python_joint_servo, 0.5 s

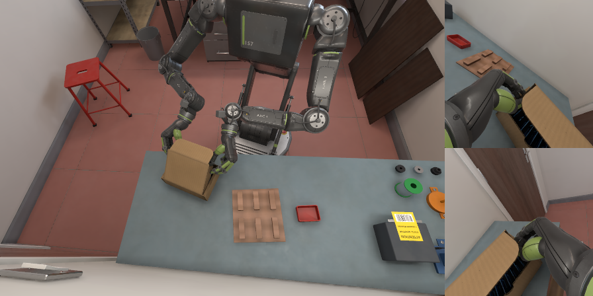R joints 33 38 -51 112 -12 -73 143, 579 -176 102, 77 44 -46, 48 -88 -4, 5, tips 16 38 124, 21 60 127, 4 55 126, -12 49 122, -20 49 108. L joints 52 13 -77 96 -14 -90 160, 580 -13 102, 77 -46 -44, -48 -87 6, 3, tips 16 -37 124, 25 -56 127, 6 -53 125, -10 -43 56, -22 -42 51. Torso joints 371. Base. Camera 806 185 813, -40 -25 -88, -39 92 -8
right.servo_j([0.579, 0.656, -0.891, 1.957, -0.207, -1.276, 2.504])
right.gripper.move(0.005)
right.move_thumb(0.016, 0.038, 0.124)
right.move_index(0.021, 0.060, 0.127)
right.move_middle(0.004, 0.055, 0.126)
right.move_ring(-0.012, 0.049, 0.122)
right.move_little(-0.020, 0.049, 0.108)
left.servo_j([0.907, 0.221, -1.339, 1.679, -0.238, -1.563, 2.785])
left.gripper.move(0.003)
left.move_thumb(0.016, -0.037, 0.124)
left.move_index(0.025, -0.056, 0.127)
left.move_middle(0.006, -0.053, 0.125)
left.move_ring(-0.010, -0.043, 0.056)
left.move_little(-0.022, -0.042, 0.051)
torso.move(0.371)
base.move(0.000, 0.000, 0.000)

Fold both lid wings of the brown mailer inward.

right.servo_j([0.573, 0.669, -0.884, 1.966, -0.198, -1.267, 2.507])
right.gripper.move(0.048)
right.move_thumb(0.015, 0.017, 0.124)
right.move_index(0.020, 0.082, 0.124)
right.move_middle(0.004, 0.076, 0.125)
right.move_ring(-0.012, 0.073, 0.122)
right.move_little(-0.026, 0.077, 0.109)
left.servo_j([0.841, 0.228, -1.269, 1.691, -0.293, -1.516, 2.710])
left.gripper.move(0.000)
left.move_thumb(0.015, -0.043, 0.122)
left.move_index(0.022, -0.047, 0.124)
left.move_middle(0.006, -0.052, 0.124)
left.move_ring(-0.010, -0.042, 0.057)
left.move_little(-0.021, -0.041, 0.052)
